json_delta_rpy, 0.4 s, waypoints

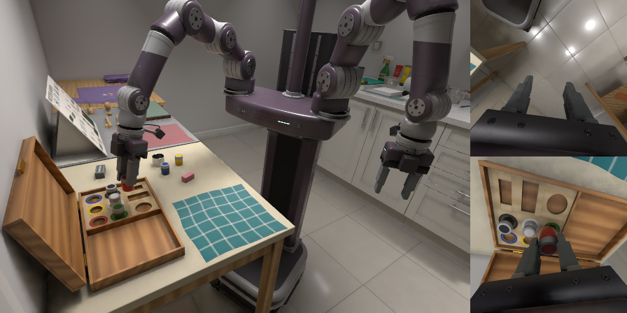R 586 -187 121, 23 0 -97, -3 100 -1, 31. L 218 427 169, 0 -1 -100, -29 96 0, 54. Base. Camera 909 404 532, -73 -50 -47, -59 80 6

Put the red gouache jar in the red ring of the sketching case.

{"right": {"position": {"x": 81.4, "y": -13.2, "z": -24.7}, "rotation": {"roll": 0.3, "pitch": -0.2, "yaw": -2.5}, "grip": 0.28}, "left": {"position": {"x": 0.1, "y": 0.0, "z": -0.1}}}
